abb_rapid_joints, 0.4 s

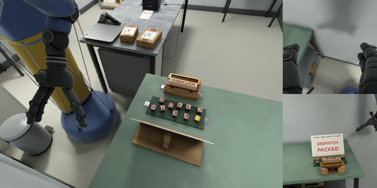R joints 116 13 -144 136 -84 -18 2, 586 -328 150, 34 -61 -71, -90 -44 -5, 152, tips 0 -92 177, 15 90 178, -15 90 178. Torso joints 757. Base. Camera 989 -376 589, -40 51 -76, 82 57 -5
MoveAbsJ [116.4,13.4,-144.3,136.5,-83.9,-17.7,1.8], vmax, fine, tool0;
g_MoveTo 152.3;
Set_thumb [0.0,-91.8,176.7];
Set_index [15.2,90.2,178.2];
Set_middle [-15.2,90.2,178.2];
Set_torso [757.1];
Set_base [0.0,0.0,0.0];

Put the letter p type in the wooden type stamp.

MoveAbsJ [117.3,12.3,-145.4,136.5,-82.2,-17.4,1.7], vmax, fine, tool0;
g_MoveTo 140.1;
Set_thumb [0.0,-80.7,176.7];
Set_index [15.2,79.1,178.2];
Set_middle [-15.2,79.1,178.2];
Set_base [0.2,0.0,0.0];
